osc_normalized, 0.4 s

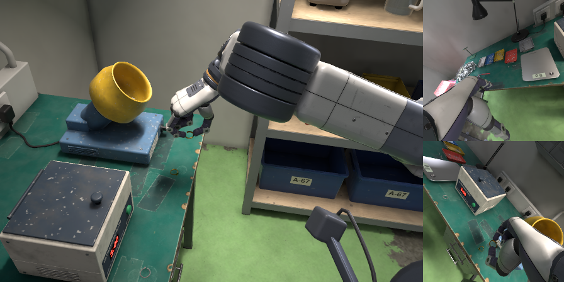R 363 -596 140, 1 0 -100, 99 -13 1, 7, tips 18 31 106, 18 62 108, 7 45 65, -10 42 57, -22 41 52. L 499 -53 260, 0 0 -100, -100 0 0, 96, tips 15 12 123, 21 -106 124, 4 -106 125, -13 -107 122, -28 -104 102. Base. Camera 583 -16 672, -33 -68 -66, -92 38 6

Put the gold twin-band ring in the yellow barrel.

[-0.094, -0.307, 0.234, -0.001, 0.014, -0.422, 0.95, 0.000, 0.000, 0.000, 0.000, 0.000, 0.000, 0.000, 0.000, 0.000, 0.000, 0.000, 0.000, 0.000, 0.000, 0.000, 0.000, 0.000, 0.000, 0.000, 0.000, 0.000, -1.00, 0.000, 0.000, 0.000, 0.000, 0.000, 0.000, 0.000, 0.000, 0.000, 0.000, 0.000, 0.000, 0.000, 0.000, 0.000, 0.000, 0.000, 0.000]
